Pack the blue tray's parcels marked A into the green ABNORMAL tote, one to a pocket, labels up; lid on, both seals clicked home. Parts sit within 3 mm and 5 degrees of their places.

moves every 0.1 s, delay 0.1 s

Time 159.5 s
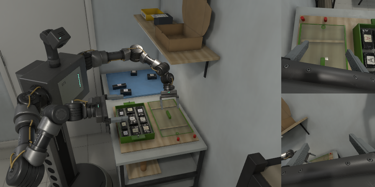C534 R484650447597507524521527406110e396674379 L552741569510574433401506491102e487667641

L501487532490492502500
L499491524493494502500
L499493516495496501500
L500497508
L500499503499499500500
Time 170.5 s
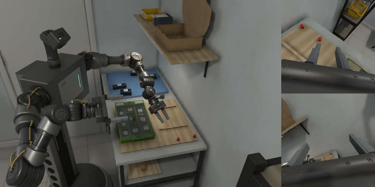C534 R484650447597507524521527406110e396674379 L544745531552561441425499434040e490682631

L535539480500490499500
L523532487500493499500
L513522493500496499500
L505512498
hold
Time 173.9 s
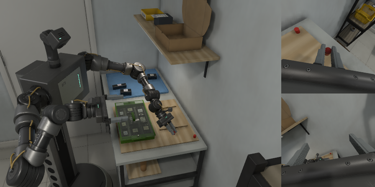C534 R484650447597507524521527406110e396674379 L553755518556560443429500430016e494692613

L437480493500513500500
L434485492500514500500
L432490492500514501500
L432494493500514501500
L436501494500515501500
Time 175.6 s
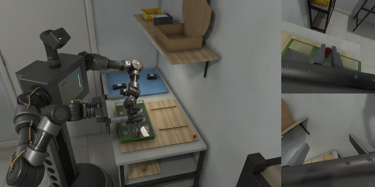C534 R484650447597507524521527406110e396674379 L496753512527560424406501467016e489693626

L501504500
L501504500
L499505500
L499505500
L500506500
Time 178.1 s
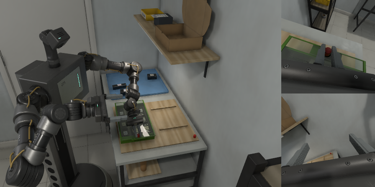C534 R483650447597507524522527406110e396674379 L497758512527559424406500467017e488696625

hold
hold
R499499502 L499500501
hold
L498500502501500501500
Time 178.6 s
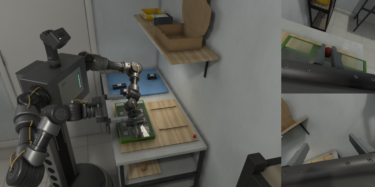C534 R484650447597507524521527406110e396674379 L497758511527559424406500467016e488697625

L498499502502500501500
hold
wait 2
L499500500500500500500
hold
hold
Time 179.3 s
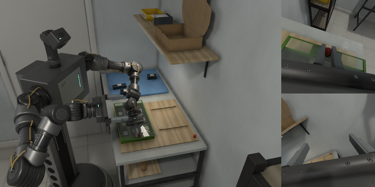C534 R484650447597507524521527406110e397674379 L497758512526561425406500467016e489696625

hold
L498500500500500500514
hold
hold
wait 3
L500496500
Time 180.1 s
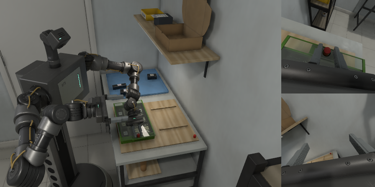C534 R484650447597507524521527406110e396674379 L497758512526561425406500467030e488696625

L500490500
L501480500
L503473501500499500503
L510465502500496500500
L520461504499492499506
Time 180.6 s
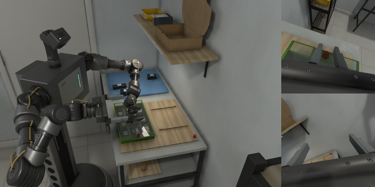C534 R484650447597507524521527406110e396674379 L497749512527561425406500466030e490691626

L535464508499487499500
L548472511499483499500e505477501
L562482514498480499500e504482500
L568492515498480499504
L570502516499481499500
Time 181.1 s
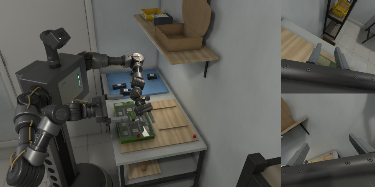C534 R484650447597507524521527406110e397674379 L520735517547558433418500442040e492680627

L569506515499482499500
L569511514499482498500
L568515513499482498500
L566521513499483498500e505512475
L565525511499484498500
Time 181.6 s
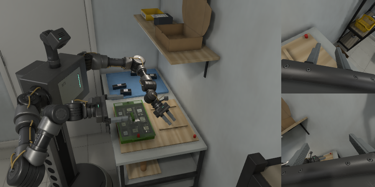C534 R484650447597507524521527406110e397674379 L555740525566556450440500420040e494682621

L562531509499484498500
L557535507500485498500
L549537504500487498500
L540536502500489499500
L526529500500492499500
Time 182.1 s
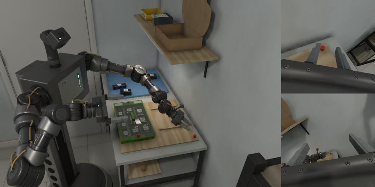C534 R484650447597507524521527406110e396674379 L584756529578554468462500408040e496692602

L515519499500495499500
L505510499
hold
L499501500
hold
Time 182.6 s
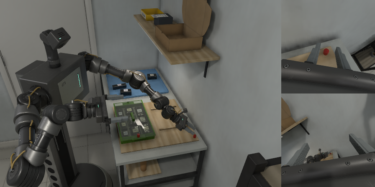C534 R484650447597507524521527406110e396674379 L590762529580553473468500405040e494698590

hold
hold
hold
L500500499
hold
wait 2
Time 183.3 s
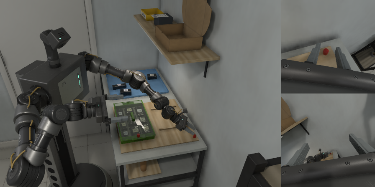C534 R484650447597507524521527406110e396674379 L590762528580553473468500405040e494698589

L502505499
L505511499
L508519497
L510521497
L508518497
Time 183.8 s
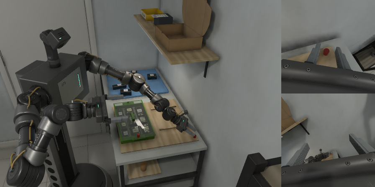C534 R484650447597507524521527406110e396674379 L592766528580553473468500405040e492701584

L504510499
L501504500
hold
hold
L500500500500500500468
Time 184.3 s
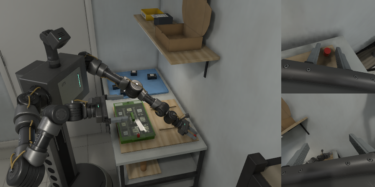C534 R484650447597507524521527406110e396674379 L594772527580553473468500405040e488705572

L500500500
hold
hold
hold
hold
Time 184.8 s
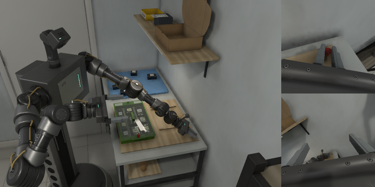C534 R484650447597507524521527406110e396674379 L594772527580553473468500405017e488705572

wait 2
L500496500
L500491501
L496483504500501500500
L490476508500502500500
L481473514500503500500
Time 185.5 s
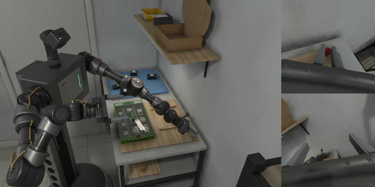C534 R484650447597507524521527406110e396674379 L594768527580553472467500405016e491702578

L473472518499504500500
L465475524499505501500
L460477528500506501500
L455482531500506500500
L451485534500506500500e487483562
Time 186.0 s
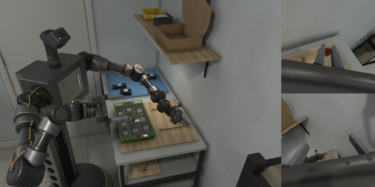C534 R484650447597507524521527406110e396674379 L579756537578553467461500408016e494693611

L448488536500506500500
L447489537500505500500
L446492537500505500500
L447493536500505500500
L447494536500506500500
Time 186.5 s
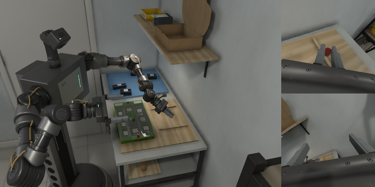C534 R484650447597507524521527406110e397674379 L553749555575553460453500412016e484686641

L447494537499506500500
L446496538499505501500e461488544
L446496538500505501500
L447497536500505500500
L446498537500505500500
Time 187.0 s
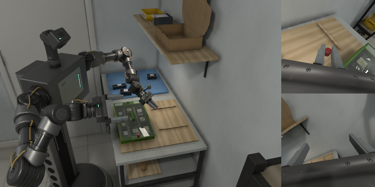C534 R484650447597507524521527406110e396674379 L526746573571553454445500416016e465680664

L447499537500505500500
L446499537500506500500
L447500536499506499500
L447502536500506500500
L451505534500506500500
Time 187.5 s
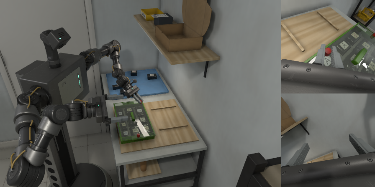C534 R484650447597507524521527406110e396674379 L499745592566553447438500422016e442671679

L455509531500506500500
L464512525499505500500
L474514517500504500500
L486513509
L494510504500501500500
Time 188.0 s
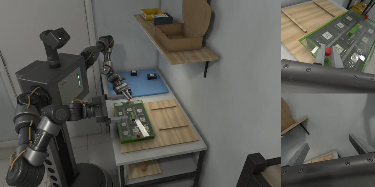C534 R484650447597507524521527406110e396674379 L478750606561553441431500428016e431663683

L499505501
hold
hold
L500501499
L501502499
L501503499
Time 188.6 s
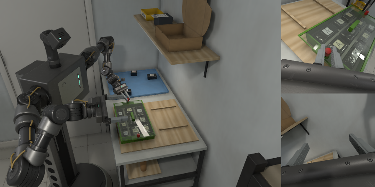C534 R484650447597507524521527406110e396674379 L477752607561553441430500428016e432664683

L500504499
L500505500
L500506500
L500500500
hold
